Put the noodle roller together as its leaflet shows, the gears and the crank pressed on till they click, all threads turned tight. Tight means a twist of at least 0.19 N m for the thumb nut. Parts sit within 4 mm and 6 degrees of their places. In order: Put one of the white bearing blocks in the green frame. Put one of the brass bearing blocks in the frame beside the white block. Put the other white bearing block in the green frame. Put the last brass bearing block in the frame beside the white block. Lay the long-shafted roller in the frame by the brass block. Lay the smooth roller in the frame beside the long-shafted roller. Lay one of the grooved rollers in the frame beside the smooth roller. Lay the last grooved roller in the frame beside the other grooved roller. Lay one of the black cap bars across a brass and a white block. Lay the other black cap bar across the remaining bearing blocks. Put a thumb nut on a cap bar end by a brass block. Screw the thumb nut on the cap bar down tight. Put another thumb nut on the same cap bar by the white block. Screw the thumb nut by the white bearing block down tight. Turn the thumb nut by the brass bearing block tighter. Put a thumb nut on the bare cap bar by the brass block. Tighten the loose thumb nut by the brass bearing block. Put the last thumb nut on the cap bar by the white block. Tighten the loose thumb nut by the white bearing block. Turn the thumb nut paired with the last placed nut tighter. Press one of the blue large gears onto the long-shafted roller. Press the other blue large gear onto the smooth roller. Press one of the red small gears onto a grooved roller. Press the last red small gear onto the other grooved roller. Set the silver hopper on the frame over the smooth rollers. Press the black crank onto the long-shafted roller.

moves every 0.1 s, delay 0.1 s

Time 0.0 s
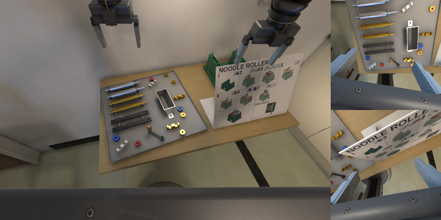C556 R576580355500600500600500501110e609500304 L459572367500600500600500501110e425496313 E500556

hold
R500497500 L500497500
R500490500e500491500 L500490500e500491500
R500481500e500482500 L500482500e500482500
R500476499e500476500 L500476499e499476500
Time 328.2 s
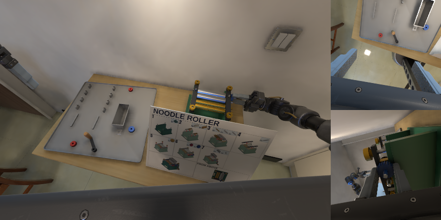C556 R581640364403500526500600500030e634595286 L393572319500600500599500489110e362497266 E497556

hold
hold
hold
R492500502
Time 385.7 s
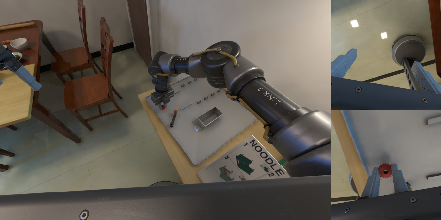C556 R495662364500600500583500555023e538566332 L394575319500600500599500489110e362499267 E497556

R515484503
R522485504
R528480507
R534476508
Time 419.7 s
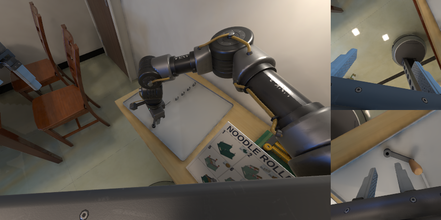C556 R485653337501600499456501590036e540559333 L394574319500600500599500489110e362498267 E497556

R500512501
R501505501
R501500500500500500500e500496500
hold
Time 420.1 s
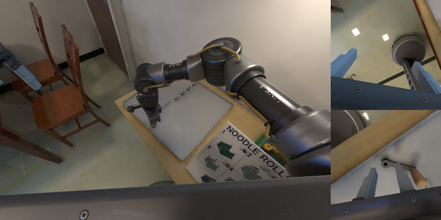C556 R482658337500600500460500592036e536563332 L394574319500600500599500489110e362498267 E497556

R500499500
hold
hold
hold
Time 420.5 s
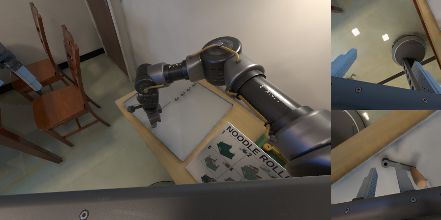C556 R482659337500600500460500592036e537563332 L394575319500600500599500489110e362499267 E497556

R501500500
hold
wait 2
R500505500
R500510500
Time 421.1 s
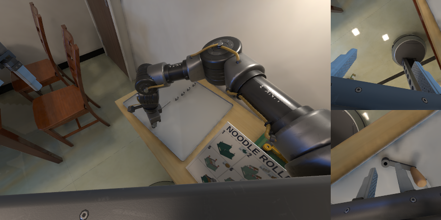C556 R483659337500600500460500592036e537563332 L394575319500600500599500489110e362499267 E497556

R500516500
R500518500
R500517499
R500512499
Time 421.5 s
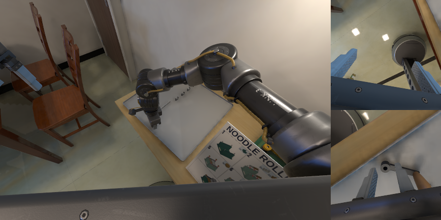C556 R483665337500600500460500592036e536567331 L394575319500600500599500489110e362499267 E497556

R500506500
R500502500
hold
R501500500501500500464
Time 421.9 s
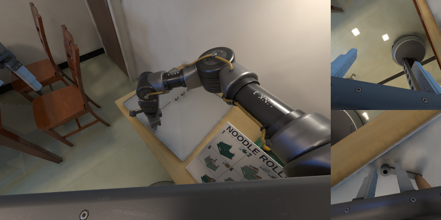C556 R482668337500600500460500592036e535569330 L394575319500600500599500489110e362499267 E497556

hold
R500500500500500500500
hold
hold
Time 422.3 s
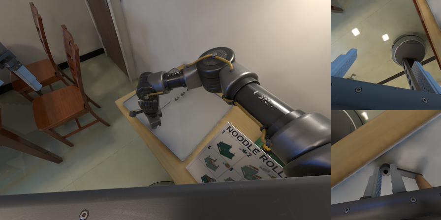C556 R482668337500600500460500592018e535569330 L394575319500600500599500489110e362499267 E497556

hold
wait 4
R500491499
R501481500
R507471506501503503500
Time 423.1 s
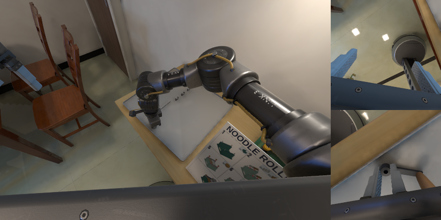C556 R482666337500600500460500592018e535568330 L394575319500600500599500489110e362499267 E497556

R516466511502508507500
R528463519502514512500
R536463525502518517500e581483510
R542462529501520519500e591487503
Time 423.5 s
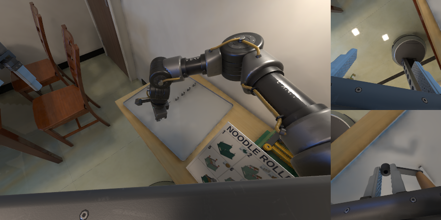C556 R490652342489599504473493596018e550561335 L394575319500600500599500489110e362499267 E497556

R542463528500520520500e587489495
R538465526499518519500e580493488
R532468523499515517500e567498484
R525476517499511512500e546501486
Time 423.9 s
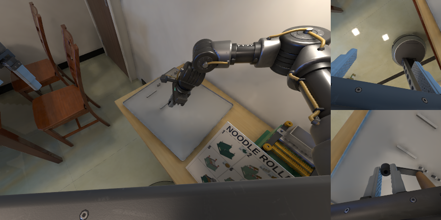C556 R505637353464593510502490600018e584556334 L394574319500600500599500489110e362499267 E497556

R517485512499508508500e531500489
R508492506499504504500
hold
hold
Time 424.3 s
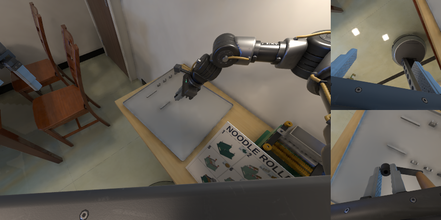C556 R512632357456589512512493599018e598556330 L394574319500600500599500489110e362499267 E497556

hold
hold
B500500497
B500500488
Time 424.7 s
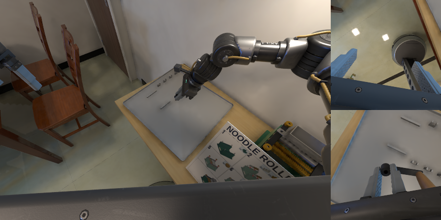C556 R512632358456589512512493599018e599556330 L394574319500600500599500489110e362499267 E497556

B500500475
R502500501 B500500462
L503500501 B499500451
R503500500 B499500441
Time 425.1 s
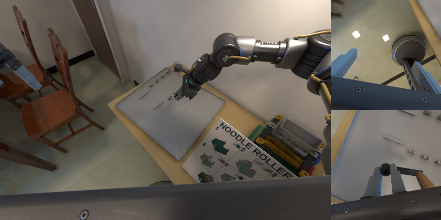C556 R512632358457589512512493599018e597556332 L394575319500600500599500489110e362499264 E497556

L502499500 B499500432
L501499500 B499500426
B499500424
R501499500 B499500422
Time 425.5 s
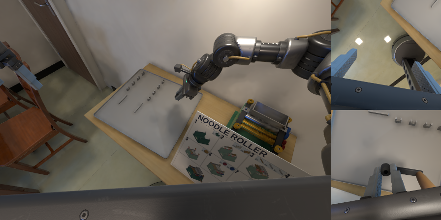C556 R512632358456589512512493599018e596556332 L394575320500600500599500489110e361499263 E497556

B499500423
B500500427
B500500434
R499500499 B499500442
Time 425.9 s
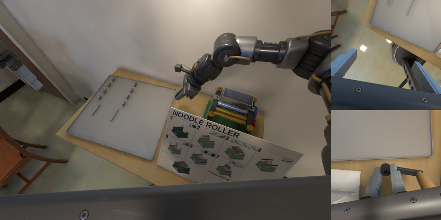C556 R512632358456589512512493599018e596556332 L394574320500600500599500489110e361499264 E497556

B499500451
B500500462
R499499499 L499500498 B500500476
R498499500 B500500488
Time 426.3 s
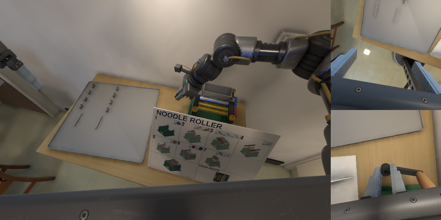C556 R512632358456589512512493599018e598556331 L394574320500600500599500489110e361498266 E497556

R497499500 L497500499
hold
L499500499
R501500500
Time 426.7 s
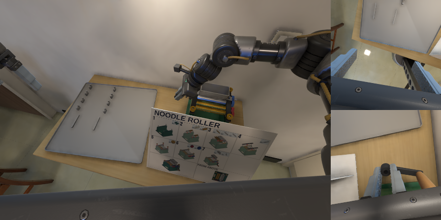C556 R512631358456589512512493599018e599556330 L394575319500600500599500489110e362499267 E497556

hold
hold
hold
hold
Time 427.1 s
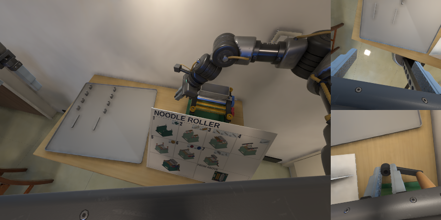C556 R512632358456589512512493599018e598556330 L394574319500600500599500489110e362499267 E497556

R504493497
R510484493
R518472489
R526464484500501501500
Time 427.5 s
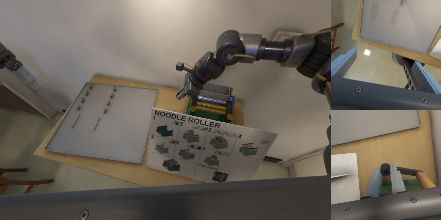C556 R514628356456589512512492599018e601554329 L394575319500600500599500489110e362499267 E497556

R534459483499503504500
R542459483498505506500
R549463486497507509500e559488458
R554469489496510513500e562496447
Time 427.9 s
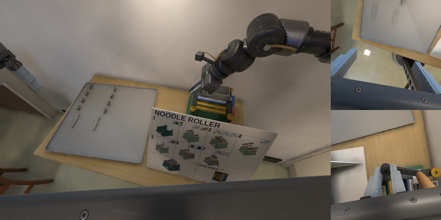C556 R529612350452587514518494598018e616547321 L394575319500600500599500489110e362499267 E497556

R558477492494513517500e563506437
R560484495493514519500
R561490499492515521500
R561495502491515523500
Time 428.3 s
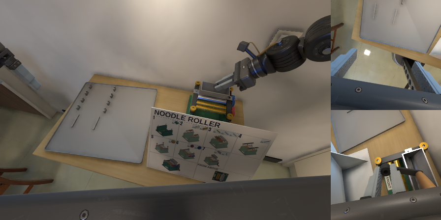C556 R551602347436575517535509593018e640547297 L394574319500600500599500489110e362498267 E497556

R560503504489515525500
R557510507487514526500
R553521510486513528500
R547530513485512528500
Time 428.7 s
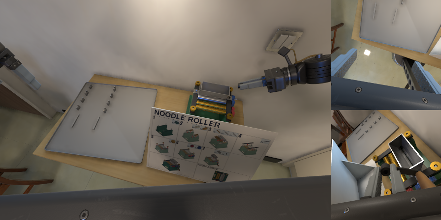C556 R575604350417552521544538581018e652554275 L394574319500600500599500489110e362498267 E497556

R540541515484510527500
R532547517484508526500
R525550518485506525500
R520550516486505523500
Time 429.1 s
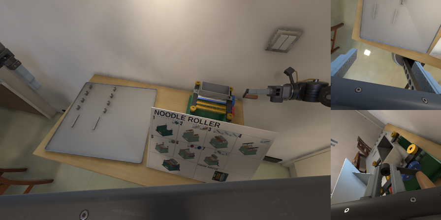C556 R591621356406524524533569564018e651565275 L394574319500600500599500489110e362498267 E497556

R516545513488503520500
R511536510490502516500
R503522508493501511500
R495511506496501506500
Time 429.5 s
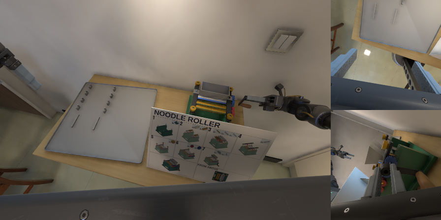C556 R598637360403503525516585551018e640589283 L394574319500600500599500489110e362498266 E497556

R493503505
hold
hold
hold
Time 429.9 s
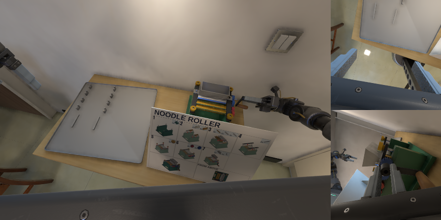C556 R596639362403501525513586549018e636594286 L394574319500600500599500489110e362498267 E497556

R500500500
hold
R498500499499500501500
R496500499498500501500
R495501499498500501500
R494501499498500500500
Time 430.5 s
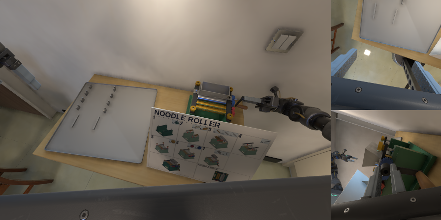C556 R596639362403500525513587547018e636594285 L394574319500600500599500489110e362498267 E497556

R494501499498499501500
R494501499497499501500
R494501499
R494501499497500500500
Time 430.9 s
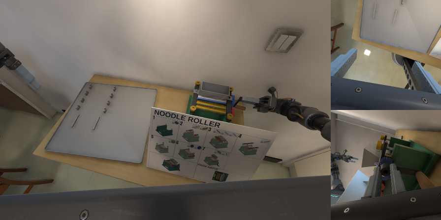C556 R593640361403500524511589545018e635594286 L394574319500600500599500489110e362498267 E497556

R494502499497500501500
R495501499
R495501500
R495499501
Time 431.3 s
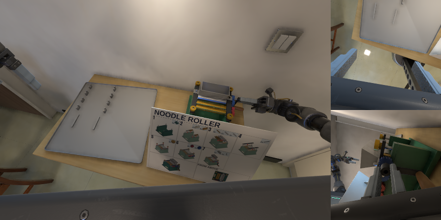C556 R591640361403500524510590541018e636595285 L394574319500600500599500489110e362498267 E497556

hold
R497499501
R497500501
R495500501
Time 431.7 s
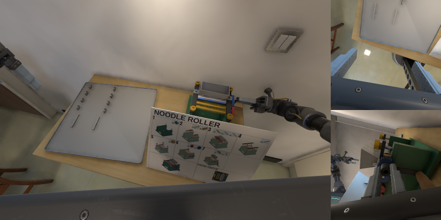C556 R590640361403500524510590541018e635595285 L394574319500600500599500489110e362498267 E497556

R493500501
R491500502
R489500503
R498499500
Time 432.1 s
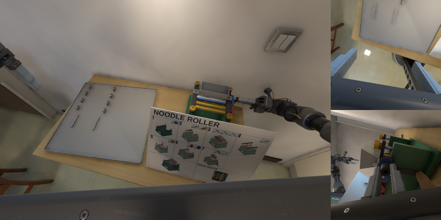C556 R589640362403500525510590542018e635595285 L394574319500600500599500489110e361498267 E497556

hold
hold
hold
hold
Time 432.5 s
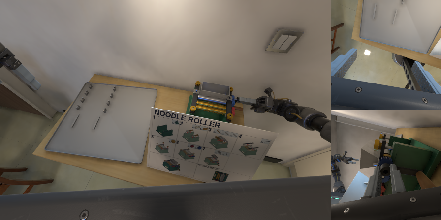C556 R590640361403500524511590541018e636595285 L394574319500600500599500489110e362498267 E497556

R498500500 L500500500
hold
R500500500 L499501501
R501500500
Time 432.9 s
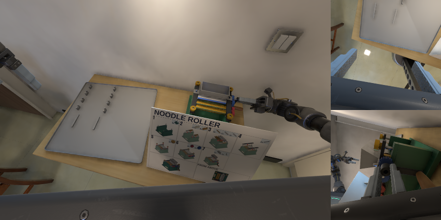C556 R590640361403500524510590542018e636595285 L394574319500600500599500489110e362498267 E497556

hold
hold
R499500500
R498500500
R497499500
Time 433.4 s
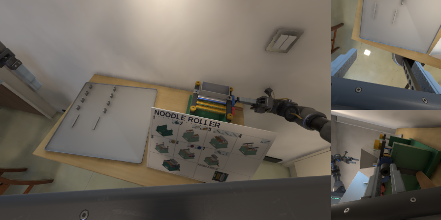C556 R590641361403500524510590541018e635595285 L394574319500600500599500489110e362498267 E497556

R497499500
R495499501
R493499502 L499500499
R491499503 L498500499
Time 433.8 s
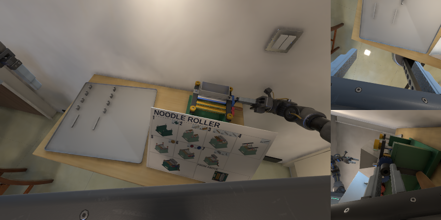C556 R589641361403500524511590541018e635595285 L394574319500600500599500489110e362498267 E497556

R489499503
R498499500500500500500 B500500500
hold
hold
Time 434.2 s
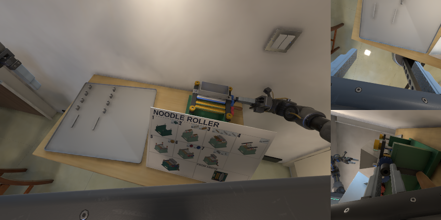C556 R589641362403500524511590542018e635595286 L394574319500600500599500489110e361498267 E497556

hold
hold
L500500500
hold
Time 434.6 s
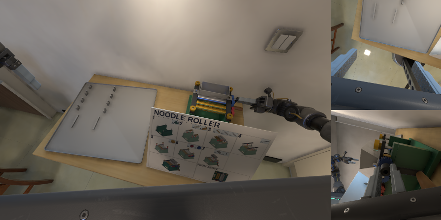C556 R589641361403500525511590541018e635595285 L394574319500600500599500489110e362498267 E497556

R499500500
R501500500
hold
R500499501
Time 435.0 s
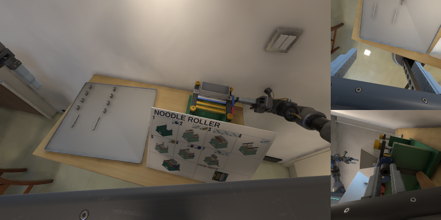C556 R590641361403500525511590541018e636595285 L394574319500600500599500489110e362498267 E497556

R499499502
R498500502
R497500501
hold
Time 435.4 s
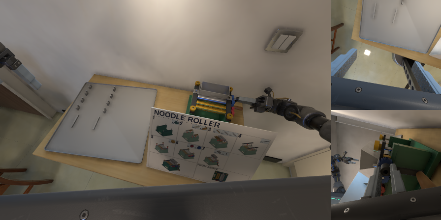C556 R590640362403500524511590541018e635595286 L394574319500600500599500489110e362498267 E497556

R495500501
R493500501
R491500502
R488500502
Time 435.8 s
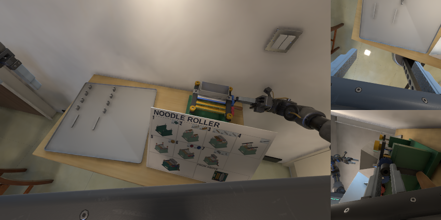C556 R589640362403500525511590542018e635595286 L394574319500600500599500489110e362498267 E497556

R498499500
hold
hold
R498500500
